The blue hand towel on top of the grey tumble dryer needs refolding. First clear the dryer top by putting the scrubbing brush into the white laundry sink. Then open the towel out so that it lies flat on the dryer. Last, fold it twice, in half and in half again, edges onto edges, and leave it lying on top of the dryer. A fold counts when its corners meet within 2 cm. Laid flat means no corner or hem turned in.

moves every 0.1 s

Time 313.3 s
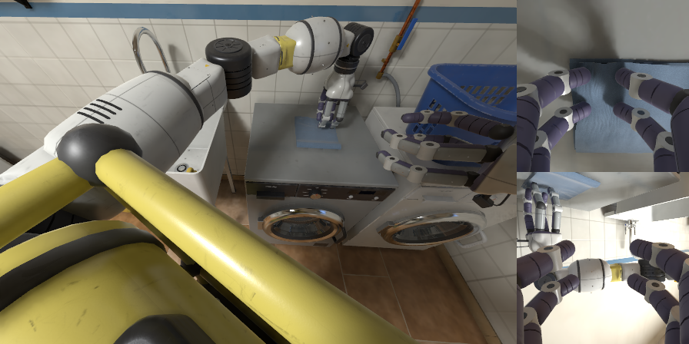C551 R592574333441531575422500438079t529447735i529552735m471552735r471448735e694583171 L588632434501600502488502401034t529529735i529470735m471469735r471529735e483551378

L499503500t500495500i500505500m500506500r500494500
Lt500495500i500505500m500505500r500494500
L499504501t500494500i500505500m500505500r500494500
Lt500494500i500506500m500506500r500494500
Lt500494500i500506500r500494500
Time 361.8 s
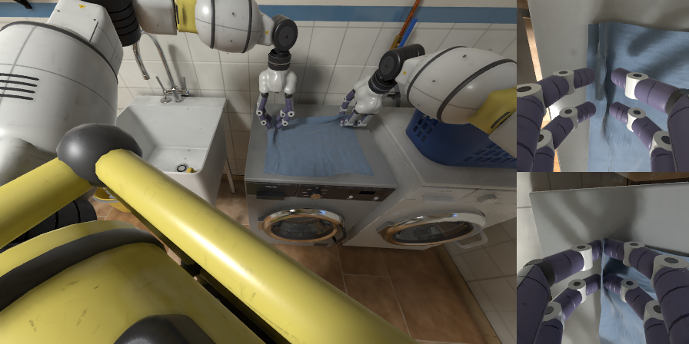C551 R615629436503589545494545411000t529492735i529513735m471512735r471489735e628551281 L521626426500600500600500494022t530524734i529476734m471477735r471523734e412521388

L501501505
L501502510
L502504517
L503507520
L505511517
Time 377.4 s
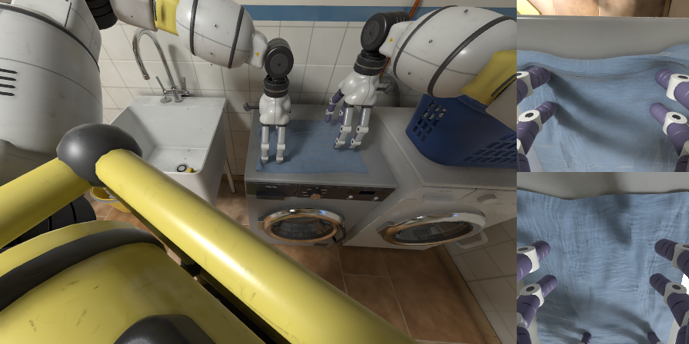C551 R589619398500600500494500400153t529410735i529589735m471590735r471411735e618539284 L516633392501600500506500600154t529589735i529409734m471410735r471591735e405511383

L478505501
L479505501500500501500r500498500
L479505501i500502501r500498500
L478505501
L478505501i500502501
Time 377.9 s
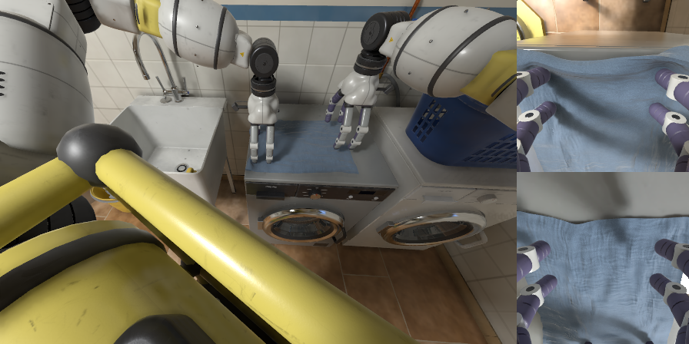C551 R589619398500600500494500400153t529410735i529589735m471590735r471411735e618539284 L506633392501600500506500600154t529589735i529410735m471410735r471590735e394513382

L482505501
L486505501i500503501
L491505500
hold
hold
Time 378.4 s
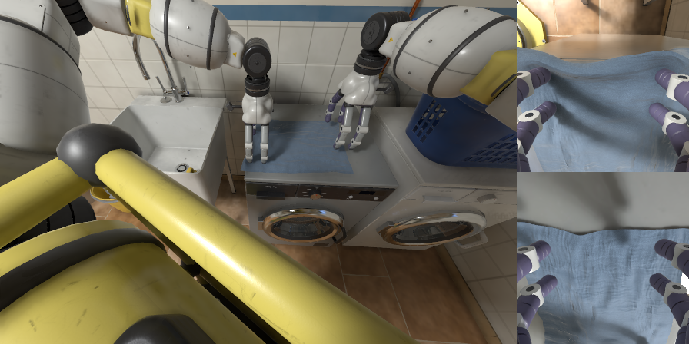C551 R589619398500600500494500400153t529410735i529589735m471590735r471411735e618539284 L502633393501600499506500600153t529589735i529410735m471410735r471590734e389514381

Li500502500
L497505500
hold
L496505500
L492505500
L487505500
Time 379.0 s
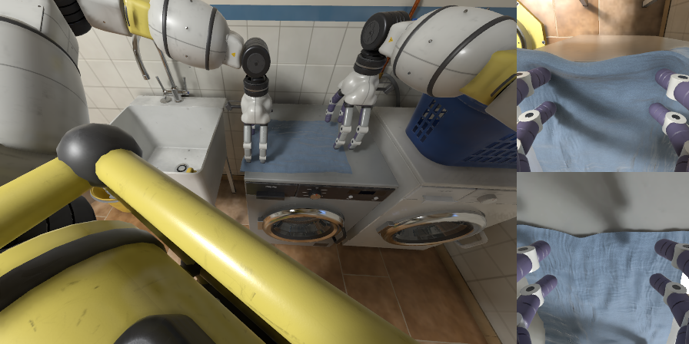C551 R589619398500600500494500400153t529410735i529589735m471590735r471411735e618539284 L500633393501600500506500600153t529590735i529411734m471410735r471590734e388514381

L484505500
L482505501
L481505501
L482505501500500501500
L485504500i500499500
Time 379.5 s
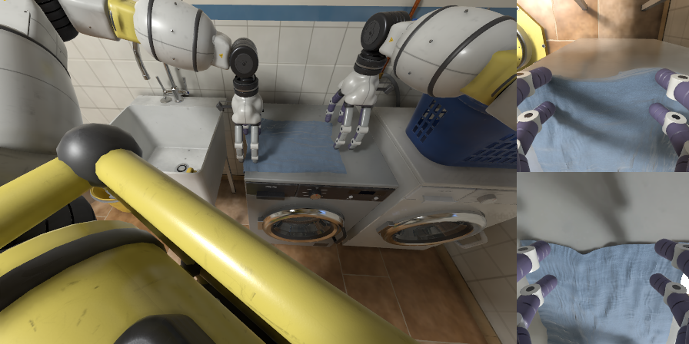C551 R589619398500600500494500400153t529410735i529589735m471590735r471411735e618539284 L492633393502600500507500600152t529590735i529412735m471409735r471590734e379517379

L488504500m500501500
hold
L496504500i500499500
hold
Lm500502500
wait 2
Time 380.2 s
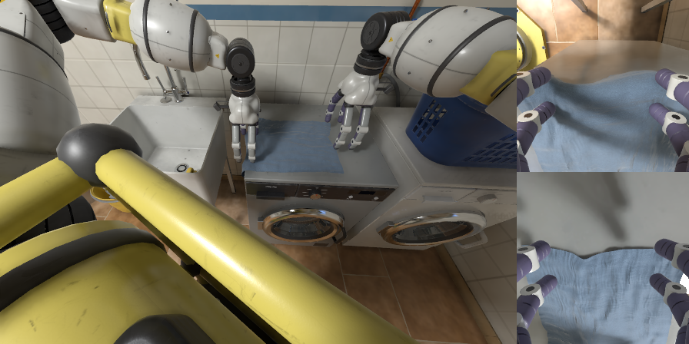C551 R589619398500600500494500400153t529410735i529589735m471590735r471411735e618539284 L490633393501600500507499600153t529590735i529411735m471410734r471590734e376517378

hold
Lm500502501
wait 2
R495502500t500498500i500502500m500502500r500498500 L498501500t500502500i500497500m500500501r500501501
R490504501t500492500i500509500m500508500r500491500 L498496500t500508500i500491500m500493501r500508501e499506502
R482507501500501500500i500508500r500492500 L499489500m500491501r500509501e496511503
R477509500 L500482500m500493500r500506500e495513503
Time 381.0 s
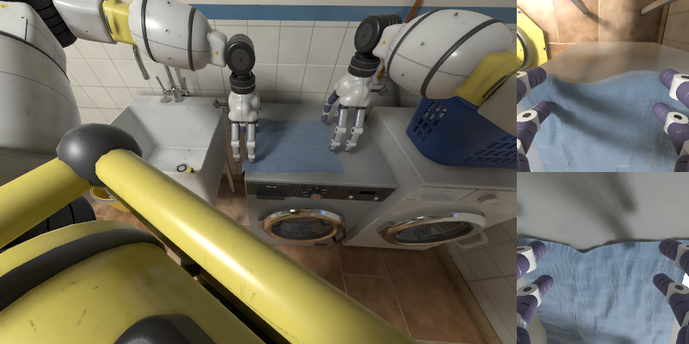C551 R584621398500600500493500400168t529403735i529597735m471596735r471403735e617540285 L490630393501600500506500600168t529597735i529403735m471402736r471598736e375520379

R475511499 L503479501m500498499e498510503
R477511500 L506481502r500500499
R485510501 L512487505
R493509500 L517493506
R499507500 L519497506
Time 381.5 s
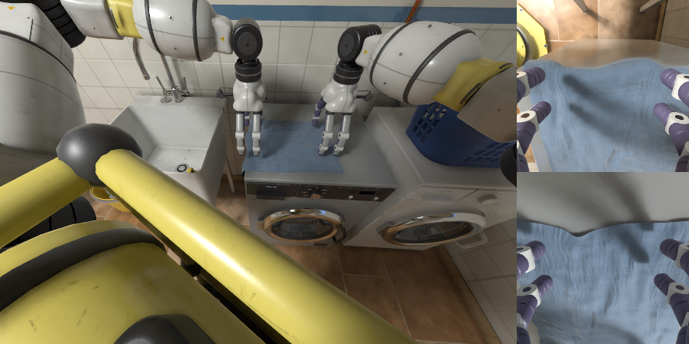C551 R575626398500600500493500400169t529403735i529597735m471597735r471403735e613542287 L495622395500600500506500600170t529598735i529402735m471402735r471598735e378521380

R500507500 L518497507500500501500
R500506500 L517497507
R500507500 L517498506
R500507500 L517498506
R500507500 L517498507
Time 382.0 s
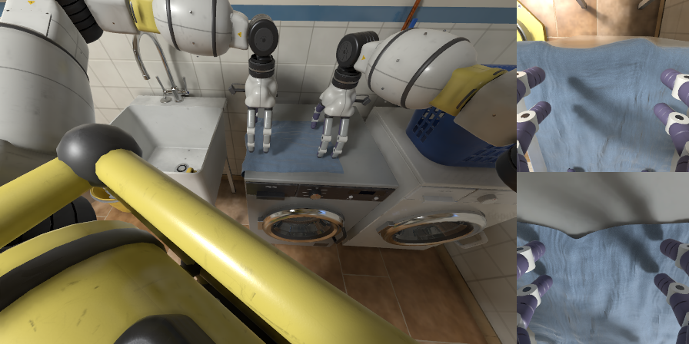C551 R575630398500600500493500400169t529403735i529597735m471597735r471403735e613544287 L505621399499600499506501600170t529598735i529402735m471402735r471598735e390519383

R500506500 L518498506501500500500
R500506500 L517498507e518494502
R501506500 L515498505
R501505500 L510498504
L505499502
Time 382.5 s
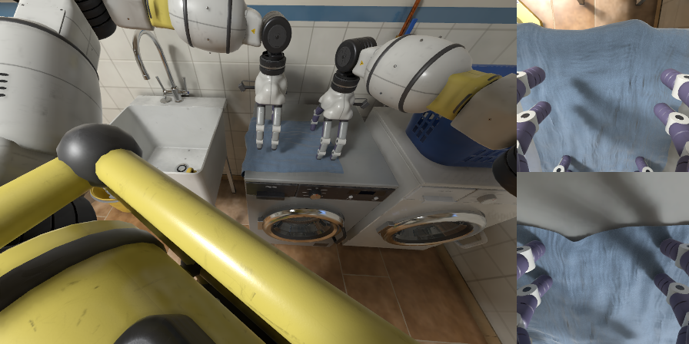C551 R575633398500600500493500400169t529403735i529597735m471597735r471403735e614546287 L512620402498600500506501600170t529598735i529402735m471402735r471598735e399517384

hold
hold
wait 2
R500502500
R500504500
R500506500
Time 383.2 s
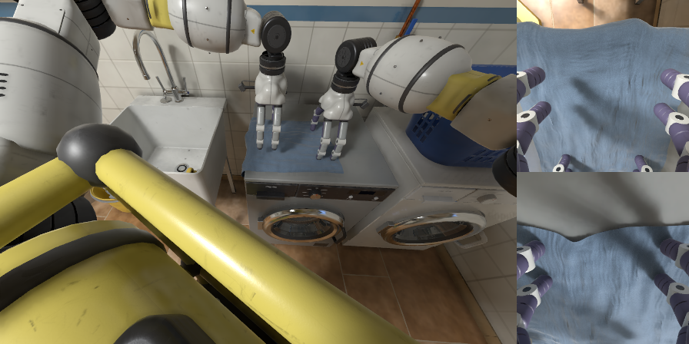C551 R576633399500600500493500400169t529402735i529597735m471597735r471403735e614546287 L512620402499600500506500600170t529598735i529402735m471402735r471598735e398517384

hold
Ri500501500r500499500
hold
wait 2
R500506500t500494500i500507500m500506500r500493500
R504506500t500482499i500521499m500521499r500478499
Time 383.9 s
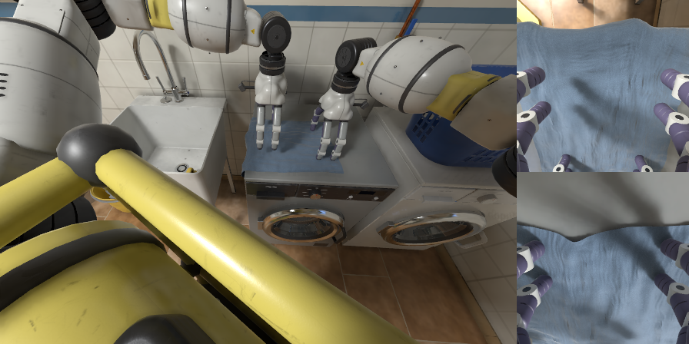C551 R576633399500600500493500400172t529401734i529599735m471598735r471402735e614547287 L512620402499600500506500600170t529598735i529402735m471402735r471598735e398517384

R509506499t500483500i500525498m500525498r500475498
R516505499t500491501i500521497m500521497r500479497
R519505499t500496501i500512498m500511498r500489498
R521505499i500505499m500498501r500501500
R521505498t501501501i500499501m500492503r500508502
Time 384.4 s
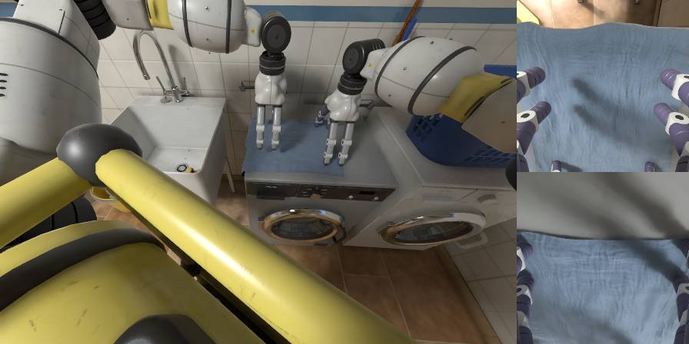C551 R582634398500600501494501400202t529383735i529627732m471626732r471374732e619546285 L513620402499600500506500600170t529598735i529402735m471402735r471598735e398517384

R522505498i500496501m500490503
R521505499i500494502m500491502r500504501
R521506499t502503501i500494502m500492502
R522506499i500493502
R524506499i500493502m500495502
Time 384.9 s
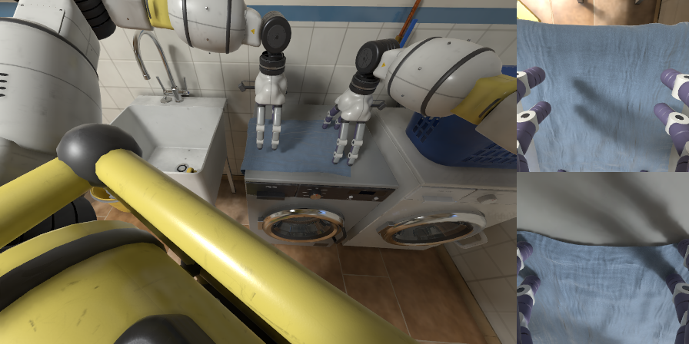C551 R593634398500600500494500400202t529384735i529622733m471616734r471382734e623547283 L513620402499600500506500600170t529598735i529402735m471402735r471598735e399517384

R523506499i500493502
R522507498r500501500
R522507498i500495501m500498501
R523506498i500498500m500499501
R521506499i500501500
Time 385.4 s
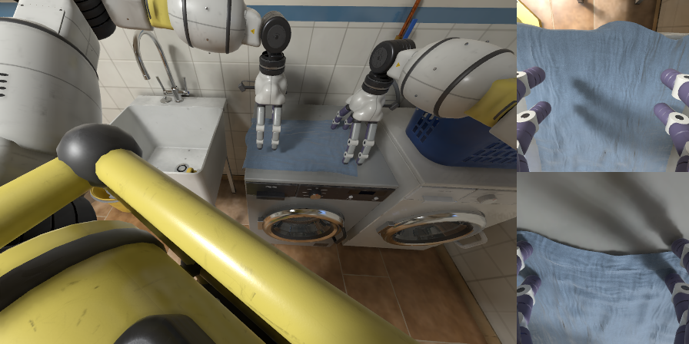C551 R603633397499600500494500400202t529384735i529614735m471616735r471384734e627547281 L512620402499600500506500600170t529598735i529402735m471402735r471598735e398517384

R518506499i500503499
R514506498m500498501
R510507499t502501500
hold
hold
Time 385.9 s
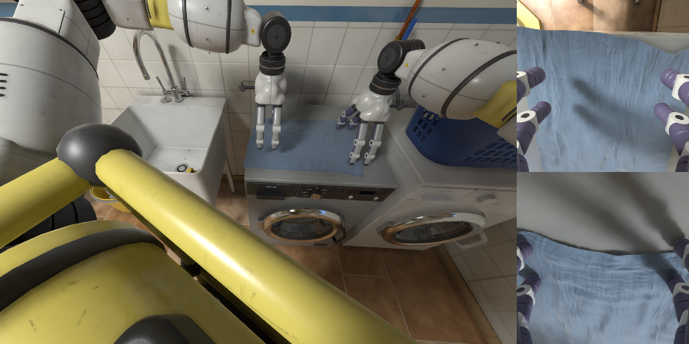C551 R608634397499600500494500400202t530384735i529617734m471617735r471384734e629548280 L512620402499600500506500600170t529598735i529402735m471402735r471598735e399517385

R503506499
R501500500500500500500t501501501
R502500500
R503498499
R502490499500501499500t499500500m500501500
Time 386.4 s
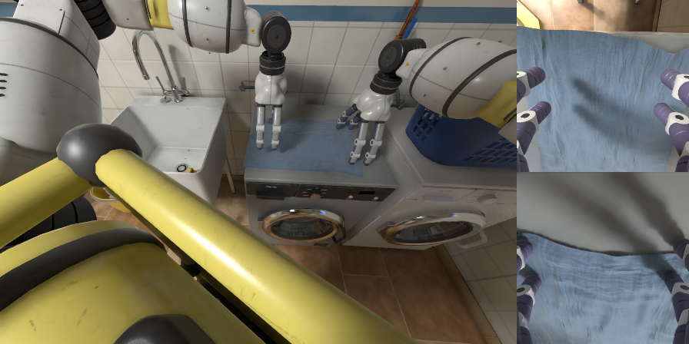C551 R609633396499600500494500400202t531384735i529617734m471615735r471384734e629547280 L512620402499600500506500600170t529598735i529402735m471402735r471598735e398517384

R501483500 L501500500
R499483500t499499499m500502499
R499488500 L500500500
R500496500
hold
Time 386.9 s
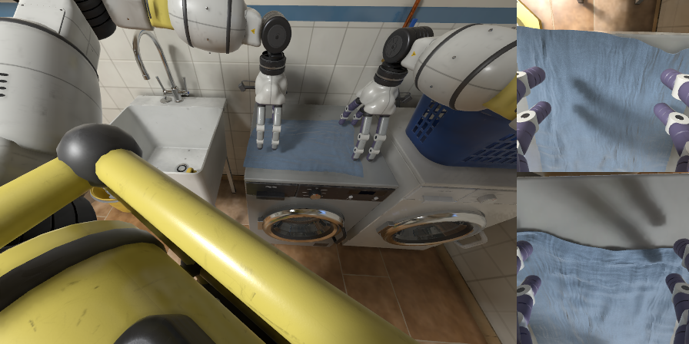C551 R609626396500600501493501400202t530384734i529617734m471617735r471384734e629544280 L513620402499600500506500600170t529598735i529402735m471402735r471598735e399517384

hold
hold
R497500495t500506500i500493500m500494500r500507500 L498502496t500494500i500505500m500506500r500494500
R494500490t500513500i500487500m500488500r500513500 L496503491t500488500i500511500m500512500r500488500
R492500483i500488500m500488500r500512500 L493504486i500511500m500512500r500488500
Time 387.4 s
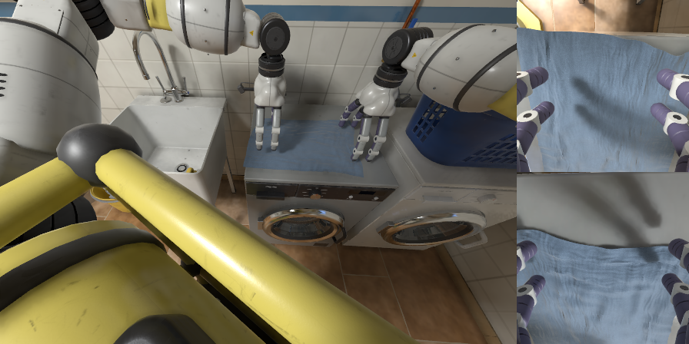C551 R607626393501600501493501400188t530393735i529607735m471608735r471394735e631543278 L511621399499600500506500600154t529589735i529409735m471410734r471590735e397517384

R489500478t500509500i500488500m500489500r500512500 L491505483t500492500i500511500m500512500r500488500
R488500476499499501500t500506500i500488500m500489500r500512500 L490506482t500496500i500512500m500512500r500488500
R488499476t500505500i500488500m500489500r500512500 L490506482t500496500i500512500m500512500r500488500
R488500476t500506500i500488500m500489500r500512500 L490506482499500500500t500495500i500512500m500512500r500488500
R488500476t500507500i500488500m500489500r500512500 L491506481t500492500i500512500m500512500r500488500e490501498
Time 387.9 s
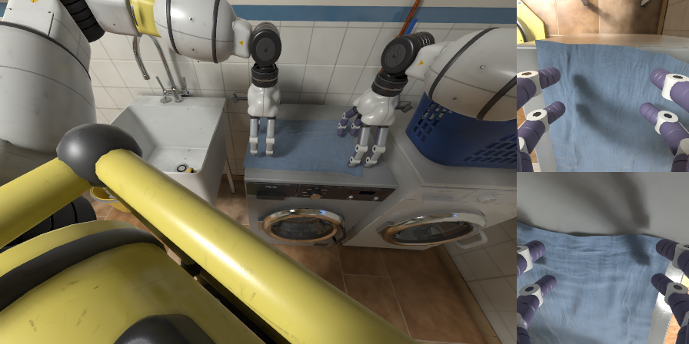C551 R601627380501600502494502400160t530404735i529589735m471591735r471411735e643540270 L506624389499600501506499600129t529581734i529427735m471428734r471572734e391518383

R488501477t500508500i500488500m500489500r500512500 L491506481t500491500i500512500m500512500r500488500e490498497
R488500477t500508500i500488500m500489500r500512500 L490506482499500500500t500491500i500512500m500512500r500488500
R491500482t500509500i500488500m500489500r500512500 L492505486t500491500i500512500m500512500r500488500
R493500487t500509500i500488500m500489500r500512500 L495504490t500490500i500512500m500512500r500488500
R497500494t500510500i500488500m500488500r500512500 L498502495t500488500i500510500m500505500r500495500
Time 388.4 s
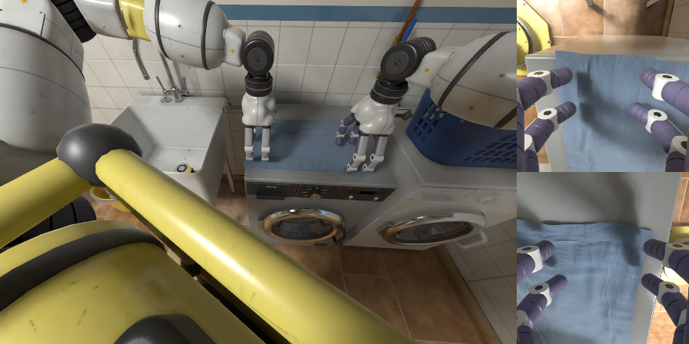C551 R595627371501600501494501400128t530418735i529571735m471574735r471430734e649538265 L502627381500600501506499600095t529566734i529445735m471445734r471555735e387518382

Rt500510500i500488500m500488500r500512500 Lt500488500i500505500m500505500r500495500
Rt500510500i500488500m500488500r500512500 L499500500t500488500i500504500m500504500r500497500
Rt500510500i500488500m500488500r500512500 Lt500498500i500505500m500505500r500495500
Rt500510500i500488500m500488500r500511500 L500500500t500492499i500517497m500517497r500483497
Rt500511500i500495500m500489500r500505500 Lt500497499i500504499m500504499r500496499
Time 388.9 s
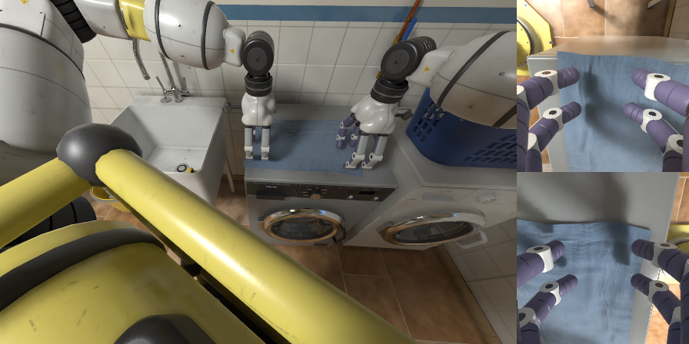C551 R595627371500600500494500400094t530434735i529553735m471556735r471447735e648538265 L502627381500600500506500600069t529552734i529457733m471457733r471543733e387518382

Rt500512500i500496500m500495500r500504500 Lt500487498i500512497m500512497r500487497
R500500499t500512500i500498500m500496500 Lt500500501i500491502m500491502r500509502
Rt500501500
R500500500t500505499i500488498m500487498r500512498 Li500490502r500510502
Rt500505500i500499500m500499500r500501500
